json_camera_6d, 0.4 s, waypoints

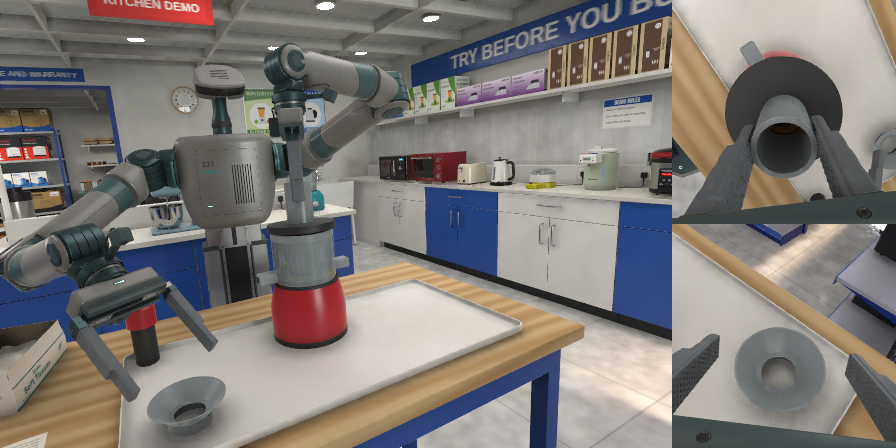R -243 208 569, 72 65 -25, -48 20 -86, 128. L -78 -61 792, 8 99 13, 9 12 -99, 55. Camera 390, -7 -98 -19
{"right": {"position": [-0.243, 0.208, 0.569], "rotation": [0.510, -0.731, -0.452, -0.477, 0.197, -0.857], "gripper": 0.128}, "left": {"position": [-0.078, -0.061, 0.792], "rotation": [0.992, -0.094, 0.082, 0.094, 0.122, -0.988], "gripper": 0.055}}

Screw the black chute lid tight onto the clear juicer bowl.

{"right": {"position": [-0.242, 0.208, 0.569], "rotation": [0.510, -0.731, -0.452, -0.477, 0.197, -0.857], "gripper": 0.128}, "left": {"position": [-0.077, -0.056, 0.789], "rotation": [0.993, -0.087, 0.083, 0.097, 0.176, -0.980], "gripper": 0.045}}
